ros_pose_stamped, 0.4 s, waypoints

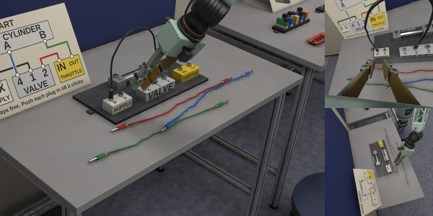R 893 -479 146, 26 -49 -84, -93 12 -35, 28. Camera 1991 543 977, -65 -55 -52, -68 73 8
pose: {position: {x: 0.8932, y: -0.4788, z: 0.1455}, orientation: {x: 0.601, y: -0.746, z: 0.281, w: 0.055}}
gripper: {position: 0.0283}

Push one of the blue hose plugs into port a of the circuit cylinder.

pose: {position: {x: 0.8796, y: -0.4573, z: 0.1525}, orientation: {x: 0.490, y: -0.846, z: 0.196, w: -0.082}}
gripper: {position: 0.0406}
